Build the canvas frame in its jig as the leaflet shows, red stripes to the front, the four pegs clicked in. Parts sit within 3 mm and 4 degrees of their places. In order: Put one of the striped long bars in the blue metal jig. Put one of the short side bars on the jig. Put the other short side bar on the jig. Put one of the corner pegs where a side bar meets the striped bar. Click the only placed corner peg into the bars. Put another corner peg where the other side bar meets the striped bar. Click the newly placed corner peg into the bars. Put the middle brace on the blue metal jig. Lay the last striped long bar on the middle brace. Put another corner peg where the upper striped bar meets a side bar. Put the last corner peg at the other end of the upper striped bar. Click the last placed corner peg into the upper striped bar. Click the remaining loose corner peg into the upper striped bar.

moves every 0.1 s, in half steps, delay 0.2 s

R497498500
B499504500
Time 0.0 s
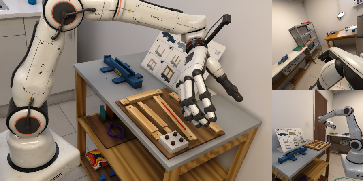C532 R570596392558557442430498428136t521485675i530648677m506649678r482650673l460647646e456550423

B498514500
B496527500
B494539500
B493549500
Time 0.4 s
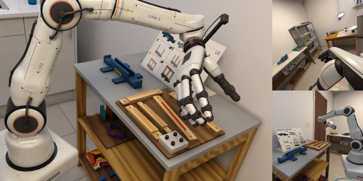C532 R565597395558557442430498429136t521485675i530648677m506649678r482650673l460647646e451550426

R497498500 B492556499
B491559499
B491560500
B491557500
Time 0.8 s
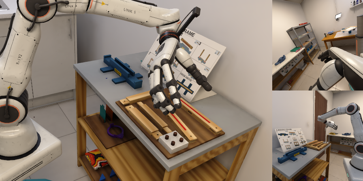C532 R544597406558557441430498429136t521485675i530648677m506649678r482650673l460647646e430550437

R500500500 B492552500
B494543500
B496530500
B497518500
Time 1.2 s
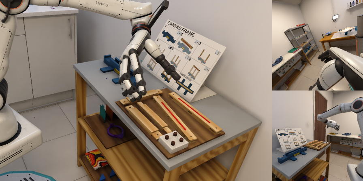C532 R523596417558556441430498428136t521485675i530648677m506649678r482650673l460647646e410550448

hold
hold
hold
hold
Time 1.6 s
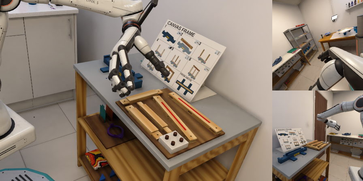C532 R520596419558556441430498428136t521485675i530648677m506649678r482650673l460647646e406550451

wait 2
Ri501500500r500493501l500499500
Ri502500500m501500500r500461498l502479508
Ri503500500m503500500r502417467l507436502
Rr503419431l510413468
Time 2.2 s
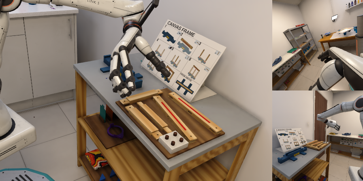C532 R520596419558557441430498429136t521485675i530648677m506649678r482645673l460645647e406550450

Rm502500500r502456431l507435435
Rr501490461l503476441
Ri501500500l500500470
Rr501500497l501500494
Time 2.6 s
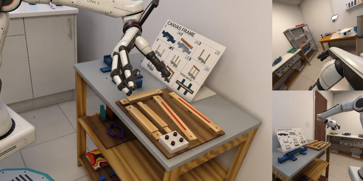C532 R520596419558557441430498429136t521484675i533648677m509649678r485557610l469555616e406550450

R503498500502498503500t500504501i500493501m500496500r501500494l501500497
R512498506510490513500t500510501i500487501m500490500
R523500513516482523500t500511501i500486500m500488500
R531500516521474529500t500513500i500489500m500488500r500500499
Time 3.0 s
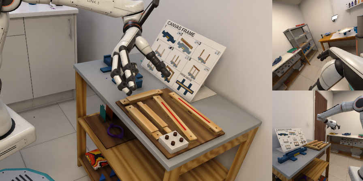C532 R521597420557559443431497427136t521487676i533643678m509647678r486557596l470555586e406550450

R537500521525468534500t500512500i500489500m500488500
R541500523526462536500t500512500i500487500m500488500
R543504525525456534500t500513500i500488500m500488500
R544506524523454533500t500512500i500488500m500488500
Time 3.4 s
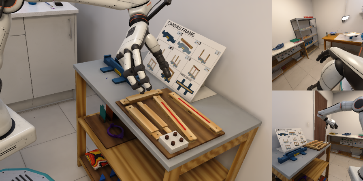C532 R527598424551577462445495417108t522501677i533629678m509633678r486557594l470555585e409551450

R545506525522450531500t500511500i500488500m500488500
R545510525520448528500t500510500i500488500m500488500
R545514528517446525500t500510500i500488500m500488500
R545516528515444522500t500509500i500495500m500488500
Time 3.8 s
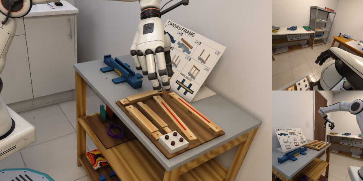C532 R536601431536593491476500403077t522516677i533613678m509617678r486557594l470555585e415554449

R544518526515444519500t500509500i500495500m500494500
R544520526512444516500t500508500i500497500m500495500
R545524528510442513500t500504499i500495499m500497499r500500499l500500499
R544524529510442510500t500499500i500499500m500499500r500501500l500501500
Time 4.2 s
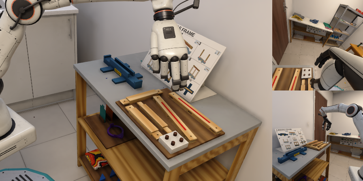C532 R545605439515598513516511402053t522528677i533602678m509603678r486557594l470555585e424558448

R544526529509442508500t500501500i500499500m500499500
R544528529507440505500t501514498i499494499m500494499r500501498l500500498
R543532532507440502500t500503500i501500500m500499500r499500500l500499500
R540532532504440499500i500502500r500499500
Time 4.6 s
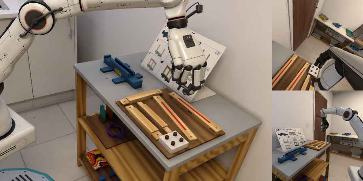C532 R555612447493597523559522422046t522532676i533599678m509600678r486558594l470556585e436567446

R540534532505440496500
R540534532503440495500
R540538532501440492500
R540540535501442489500
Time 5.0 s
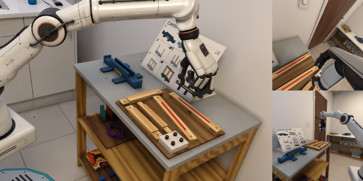C532 R563620454481596519587525458043t521535676i533599678m509599678r486557594l469555584e444576445

R540540535502442486500
R539544533500442484500
R539546533500444484500
R539550536501444482500
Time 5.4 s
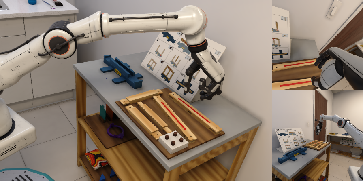C532 R572630461481598509598519501044t521534676i533599678m509600678r486557594l469555585e451584444

R536550533499446480500
R532542528498454478500
R527536522499464480500
R518528516502474486500
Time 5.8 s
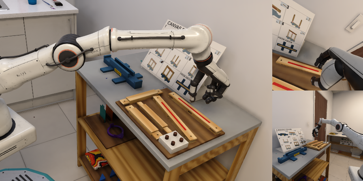C532 R581641468491600501591508542044t521534676i533599678m509600678r486557594l469555585e457594444

R512516511501484492500
R504506505
hold
R497496500502500499500
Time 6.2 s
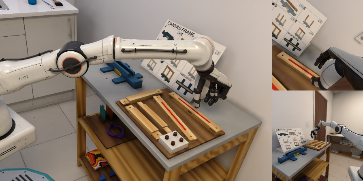C532 R585647471499600499583501556044t521534676i533599678m509600678r486557594l469555585e458598444

hold
hold
hold
hold
hold
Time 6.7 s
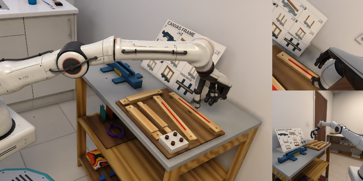C532 R585647471500600500582500557044t521534676i533599678m509600678r486557594l469555585e458597444

R494496499
hold
hold
R497498500
hold
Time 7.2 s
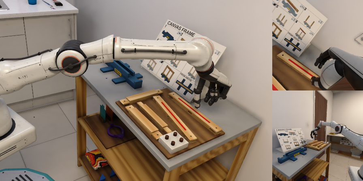C532 R585646471500600500582500557044t521534676i533599678m509600678r486557594l469555585e458596444

hold
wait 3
R500516497500502500500
R502536496
R503548495500504500500
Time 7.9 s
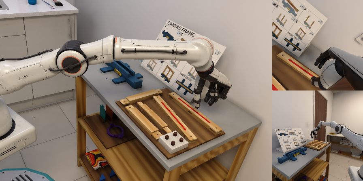C532 R585647471500600500582500557044t521534676i533599678m509600678r486557594l469555585e458596444

R502546496
R499540496
R499532498
R499522498
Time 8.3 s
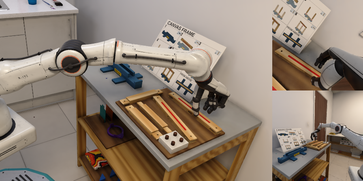C532 R586658470499600500584501555044t521534676i533599678m509600678r486557594l469555585e458596444

R497516500
hold
hold
R497496500
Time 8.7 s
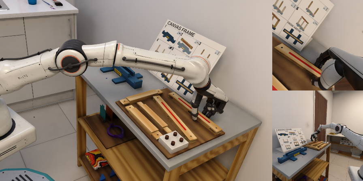C532 R586663470499600500584501555044t521534676i533599678m509600678r486557594l469555585e457595443

Rt500502500i500499500m500498500
Rt500508500i500493500m500492500
Rt500511500i500489500m500488500
Rt500501500i500497500m500498500
Rt501508498i500498499m500497498r500501499l501501499
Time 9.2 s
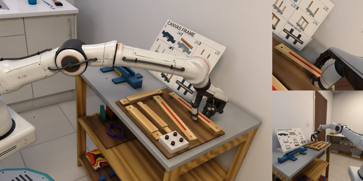C532 R586663470499600500584501555035t521539676i533595678m509595678r486557594l469555585e457595443

Rt502524492i499492497m500491495r500500496l501501497
Rt504538486i498484495m499483493l501501496
Ri498484495m499483493r500500496l501501496
Rt503535487i498482495m499481493r500500496l501501496
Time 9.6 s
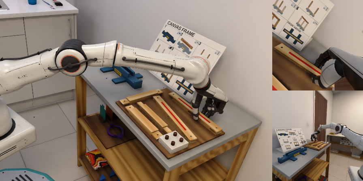C532 R586663470499600500584501555029t522543675i534593677m509593677r486557591l470556582e457595443

Ri498481494r500500496
Rr500501496l500501497
Rt503536486i497482494r499501496l500501497
hold
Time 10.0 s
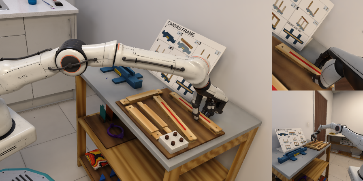C532 R586663470499600500584501555028t522543676i534592677m509592677r486557586l470557578e457595443

R497496500r499501496l500501497
R497490500
R497480500
R497470500r500502498l500501498
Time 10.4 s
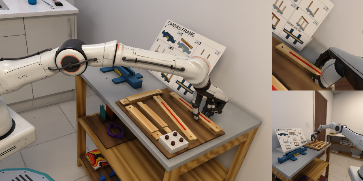C532 R586662470499600500584501555028t522543675i533592677m509592677r486558582l469558574e457595444

R497464502502502499500
R492468509504504499500
R486472521506506498500
R479474535510510497500
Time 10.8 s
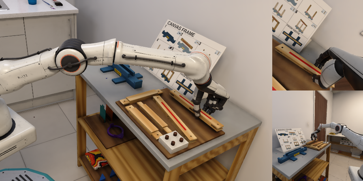C532 R586657470500600501584500554028t522543675i533592677m509592677r486560580l469560572e456593444

R469470548513516494500
R460472552517520492500
R451474557520522489500
R443480558518522488500
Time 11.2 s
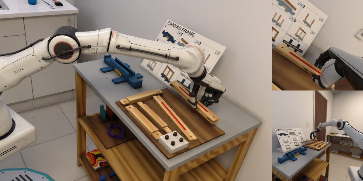C532 R582652477502600508588494547028t522543675i533592677m509592677r486560579l469560572e450583446

R438484557514524486500
R435488554508522481500
R436492548497516474500
R434494545488510469500
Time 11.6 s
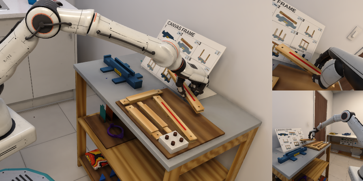C532 R570647492517597520594478527028t522543675i533592677m509592677r486560579l469560572e428562450

R432492549483504462500
R428490554482502461500
R420492561490504462500
R411494565500510464500
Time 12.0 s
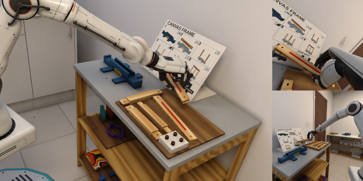C532 R557645502543590511587456523028t522543675i533592677m509592677r486560579l469560572e412553454

R403496567511512469500
R395498568516514472500
R391500568519512472500
R394504569516510472500
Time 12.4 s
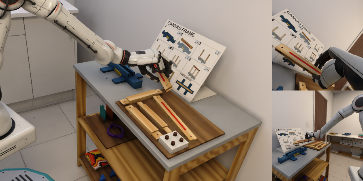C532 R540642514564576508575436516028t521543675i533592677m509592677r486560579l469560572e404551457

R393508572509508470500
R398510571504506469500
R401514571500502467500
R408516568497498467500
